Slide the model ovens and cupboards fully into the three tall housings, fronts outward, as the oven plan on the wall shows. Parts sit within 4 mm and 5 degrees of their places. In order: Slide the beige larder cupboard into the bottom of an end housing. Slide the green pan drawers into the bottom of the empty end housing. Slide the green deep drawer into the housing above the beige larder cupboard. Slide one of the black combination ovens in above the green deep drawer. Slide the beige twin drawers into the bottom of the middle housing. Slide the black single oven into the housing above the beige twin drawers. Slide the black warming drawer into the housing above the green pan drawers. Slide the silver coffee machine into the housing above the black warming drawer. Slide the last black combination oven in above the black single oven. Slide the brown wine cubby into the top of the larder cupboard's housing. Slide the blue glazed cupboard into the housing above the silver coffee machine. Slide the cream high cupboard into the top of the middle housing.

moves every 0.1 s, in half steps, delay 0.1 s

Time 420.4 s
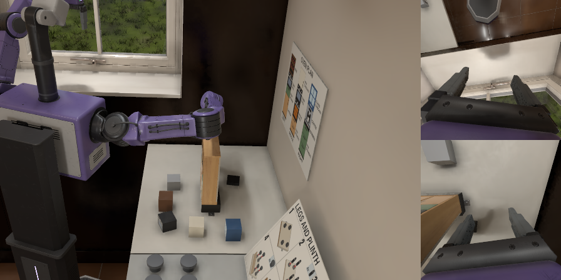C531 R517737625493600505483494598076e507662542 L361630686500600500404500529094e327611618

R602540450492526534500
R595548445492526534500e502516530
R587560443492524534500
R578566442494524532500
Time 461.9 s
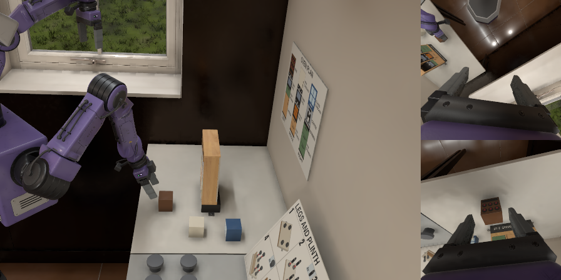C531 R461748560540592502495500600076e434626515 L393630632500600500426500567094e334611585

R512524500
R522548500
R527564501498498502500
R525558501e521544524
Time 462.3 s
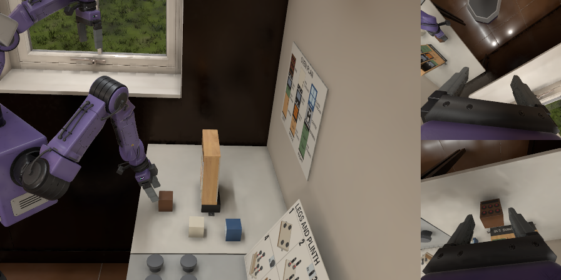C531 R464755560539592502495500600076e436631519 L393630632500600500426500567094e333611585

R516538501e515530513
Re507514505
hold
R498498500502500500460
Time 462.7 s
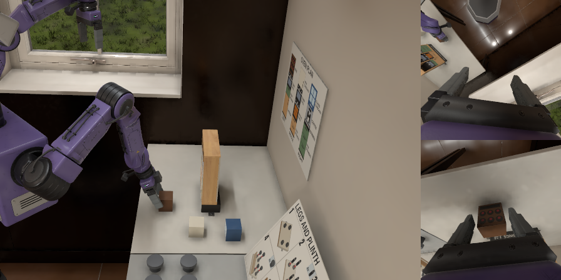C531 R466760560539592502495500600076e438635521 L393630632500600500426500567094e334611585

R498498500500500500460
R500500500500500500460
R500500500500500500490
R500500500500500500490
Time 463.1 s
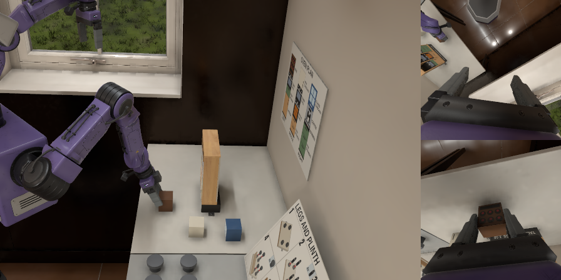C531 R466760560539592502495500600056e438634521 L393630632500600500426500567094e334611585

R500500500500500500490
hold
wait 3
R503470507
R507440517500502498500
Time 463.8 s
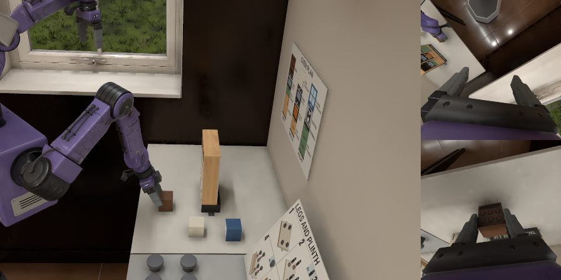C531 R466759560539592502495500600056e438634520 L393630632500600500426500567094e334611585

R515414534501504496500e505462464
R519408547501506494500e505472471
R524406563500506492500e502482481
R528410570498508492500
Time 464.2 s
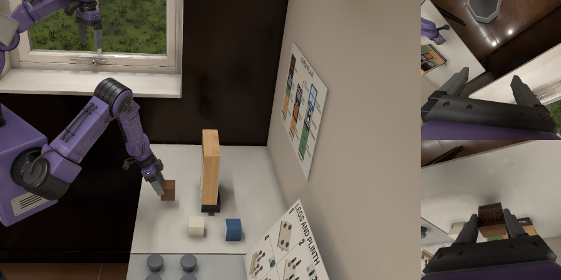C531 R469745567541591501497500600056e438628514 L393630632500600500426500567094e333611585

R530412574498508492500
R532414573500510490500
R532414571500510490500
R532414571500510490500e488514523
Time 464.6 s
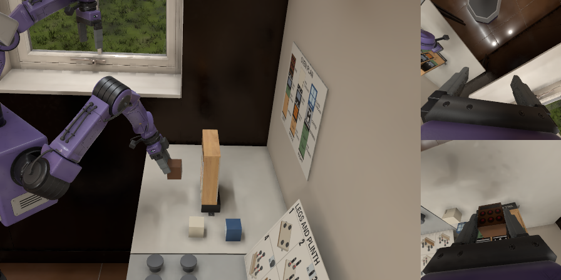C531 R475728580546589498503501600056e436628516 L393630632500600500426500567094e333611585

R538416570500508492500e496522523
R547422564500506492500e501528524
R556444548501504494500
R557466530
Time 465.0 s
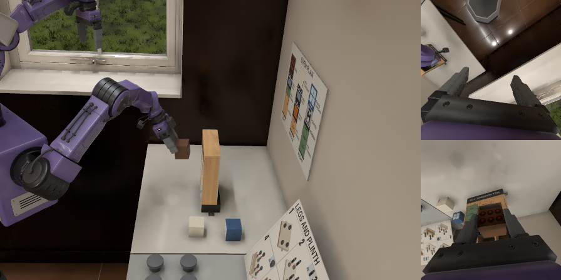C531 R482713592550587495508501600056e436633521 L393630632500600500426500567094e333611585

R540484515
hold
hold
hold
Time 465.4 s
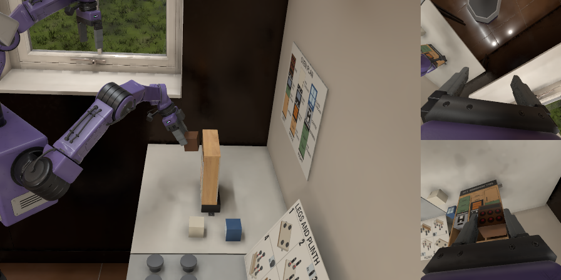C531 R489711595551586495509500600056e437635522 L394630632500600500426500567094e333611585

hold
hold
hold
R510500500
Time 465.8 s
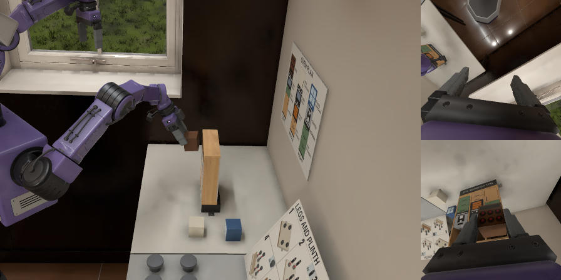C531 R488711595551586495509500600056e437635522 L393630632500600500426500567094e333611585

R518500501
R523502502500496502500
R521502502501492506500
R518500501502490508500
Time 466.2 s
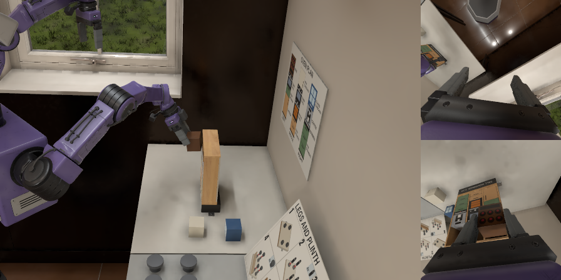C531 R492711595550587496507500600056e439637522 L393630632500600500426500567094e333611585

R520496498502490510500
R527492495501484514500
R539490492499482518500
R540492494499486515500
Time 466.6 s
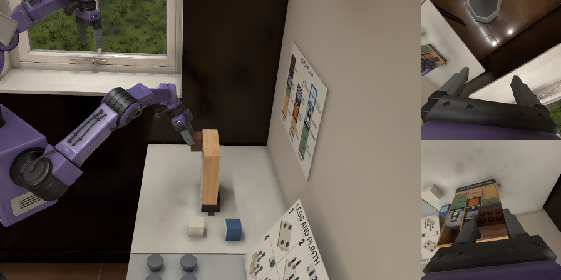C531 R497710594542591501498500600056e444639518 L393630632500600500426500567094e333611585

R532498498
R518500499
hold
R500498500
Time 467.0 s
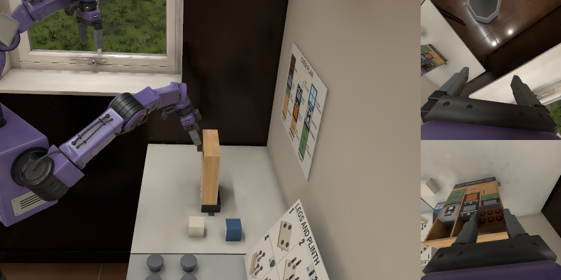C531 R501709594539592502495500600056e447641518 L393630632500600500426500567094e333611585

hold
hold
R500500500500500500515
hold
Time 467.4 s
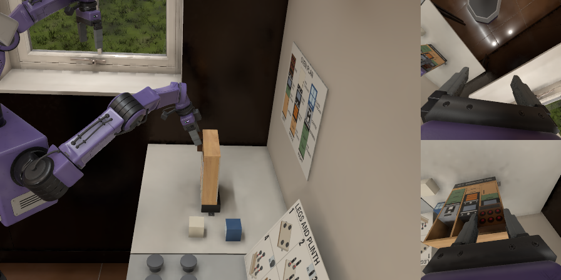C531 R501709594539592502495500600071e446641518 L393630632500600500426500567094e333611585

hold
hold
R496502499
R477510498
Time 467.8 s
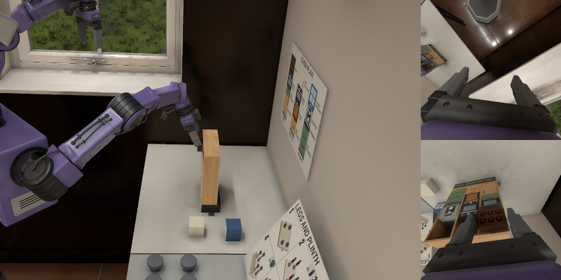C531 R501709594539592502495500600071e446641518 L393630632500600500426500567094e333611585

R459518498
R461522497
R475518499e501496496
R492512500
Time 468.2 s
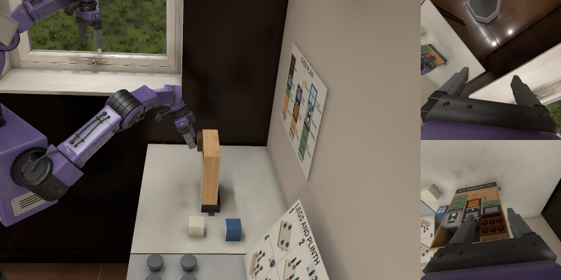C531 R495713594539592502495500600071e445639517 L393630632500600500426500567094e333611585

hold
hold
R500500500500500500460
R498498498500500500460
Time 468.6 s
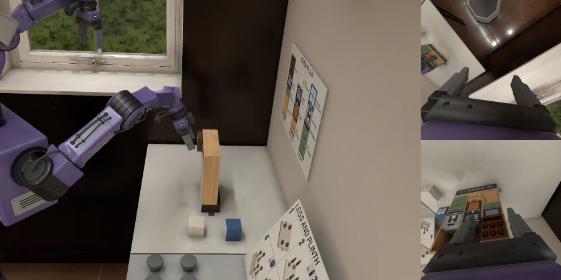C531 R495714594539592502495500600057e446639517 L393630632500600500426500567094e333611585

R498498498500500500473
hold
R504500499
R513500502
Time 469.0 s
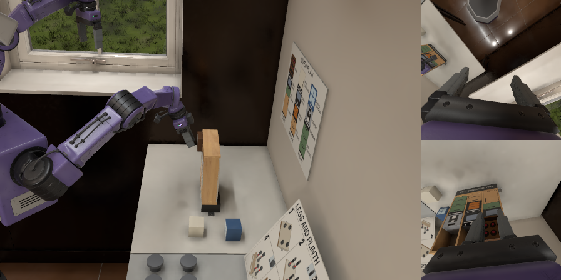C531 R495713594539592502495500600030e446639517 L393630632500600500426500567094e333611585

R525500501
R531500502
R533500502
R527500501
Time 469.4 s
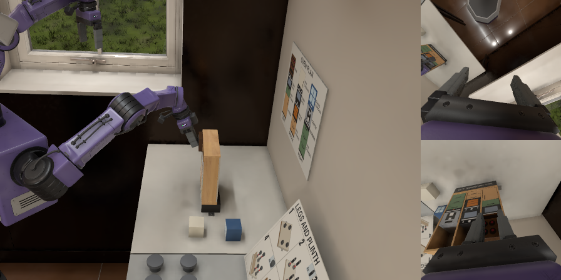C531 R499713594539592502495501600030e447642518 L393630632500600500426500567094e333611585

R520500500
R512500500
hold
hold
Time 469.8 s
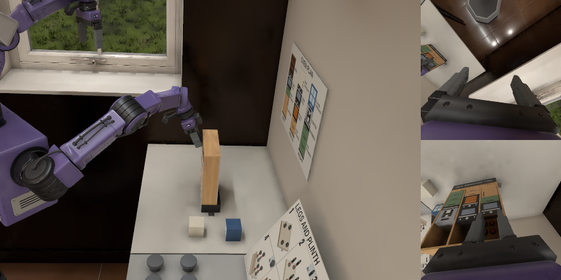C531 R502713594539592502495500600030e448644519 L393630632500600500426500567094e333611585

hold
hold
R489510476
R478518447
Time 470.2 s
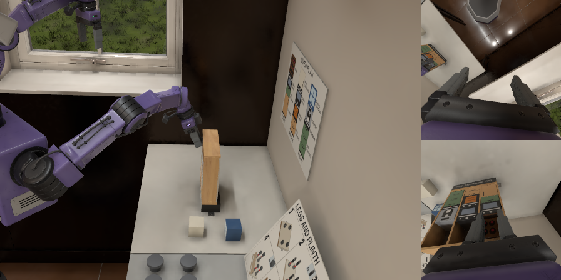C531 R502714593539592502495501600030e448643518 L393630632500600500426500567094e333611585

R469528414
R473532393500500500540e515436420
R480536384500500500540e516446415
R485538381500500502529
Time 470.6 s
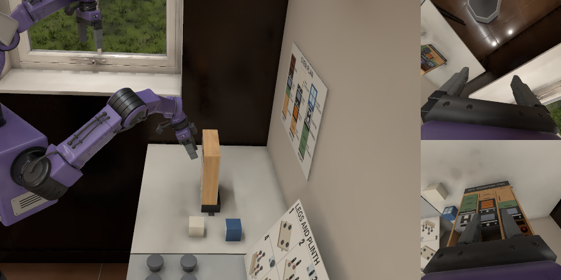C531 R497719576540592502495500600070e450631504 L393630632500600500426500567094e333611585

R491540381
R498542382
R506540383e511482429
R516540383e515490428
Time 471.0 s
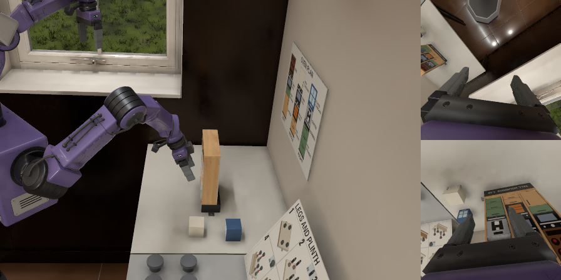C531 R496727555539592503494500600076e451625491 L393630632500600500426500567094e333611585

R533540388e521502431
R554542398e527514438
R573544415e533530447
R588544430e537544458
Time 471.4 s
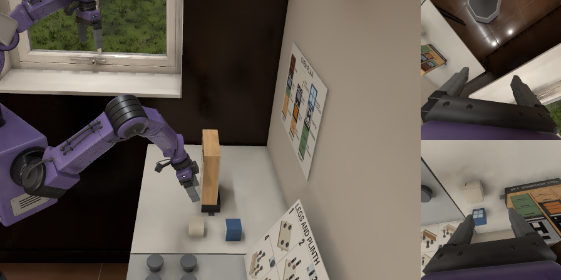C531 R505734536539592503494500600076e456627479 L393630632500600500426500567094e333611585

R597550443e541554470
R598554450e541560478
R581554458e534556487
R561548466500498498500e525548493
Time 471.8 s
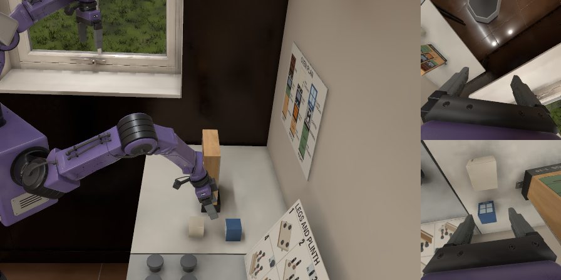C531 R522744526538592502495500600076e463638474 L393630632500600500426500567094e333611585

R533530481
hold
hold
hold
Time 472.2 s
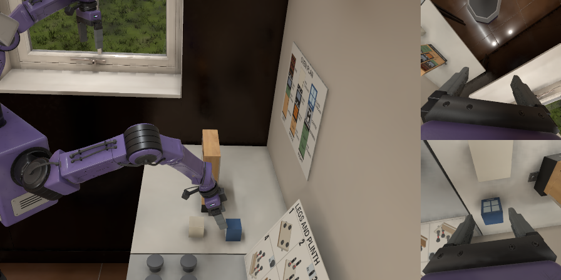C531 R526748523539592502494500600076e465641473 L393630632500600500426500567094e333611585

hold
R510524500
R521548502500502500500
R525562503
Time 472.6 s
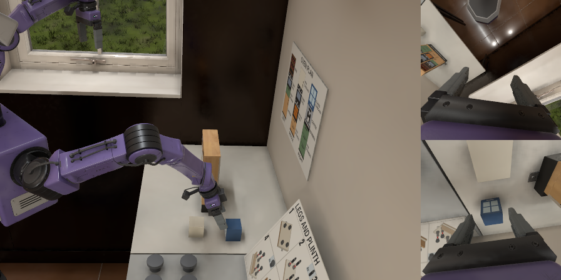C531 R528752523539592502494500600076e466644476 L393630632500600500426500567094e333611585

R523556504
R515538501
hold
hold
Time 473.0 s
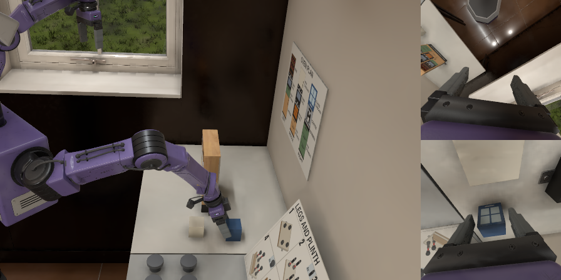C531 R531760524539592502495500600076e468650479 L394630632500600500426500567094e333611585

R500498500500500500460
R500498500500500500460
R500500500500500500460
R500500500500500500490
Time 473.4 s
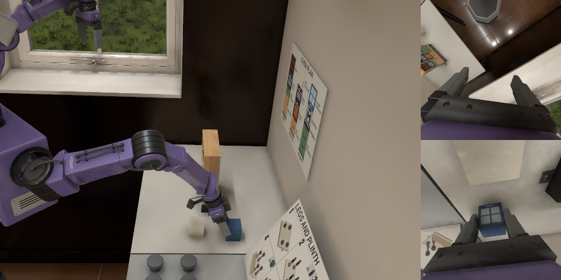C531 R531759524539592502495500600056e468650479 L393630632500600500426500567094e333611585

R500500500500500500490
R500500500500500500490
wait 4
R490470502e495480483
R477438507502498498500e485454476
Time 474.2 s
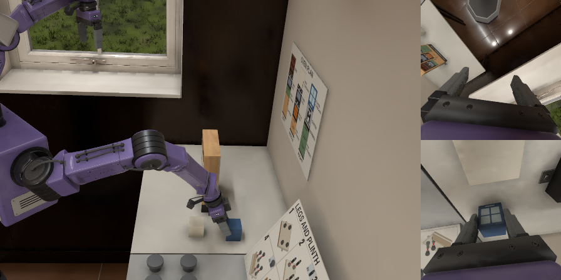C531 R530759524539592502495500600056e468649479 L393630632500600500426500567094e333611585

R452414515501496496500e473428475
R428412520501496494500e462420485
R410418528499494494500
R402424531499494494500
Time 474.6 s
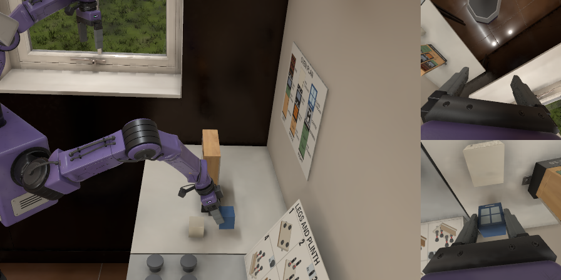C531 R519743527542591504492499600056e462635475 L393630632500600500426500567094e334611585

R401430535499494494500e449426508
R404432539501494494500
R405432547501494494500
R408432552501494494500e447446518
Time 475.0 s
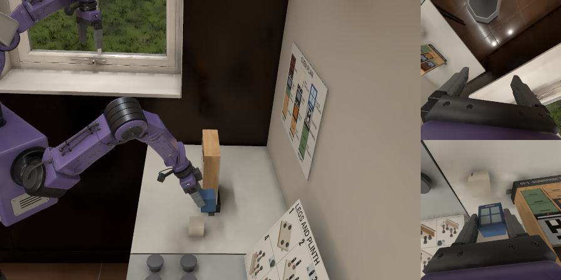C531 R502731534546589506488500599056e452622477 L393630632500600500426500567094e333611585

R416432563501494494500e449456522
R429430575501494494500e456466527
R450432589501494494500
R472436597501494496500
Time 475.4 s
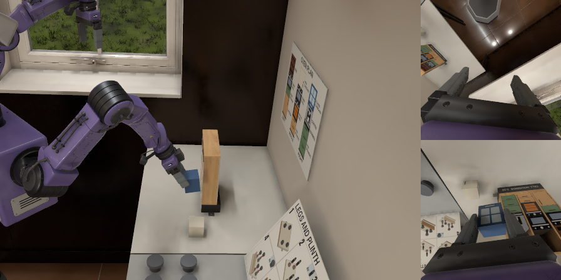C531 R489718547549587508484500599056e443615482 L393630632500600500426500567094e333611585

R499450588501494496500
R517464568
R519480537
R511490514
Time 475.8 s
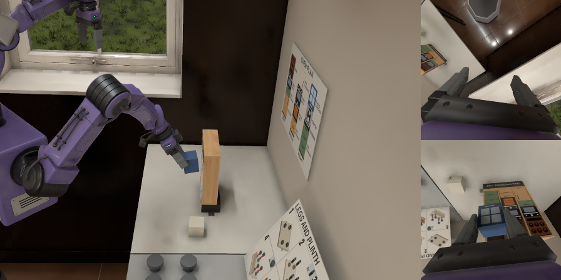C531 R490711560550586509482500598056e442616489 L393630632500600500426500567094e333611585

hold
hold
hold
R510500500500498498500
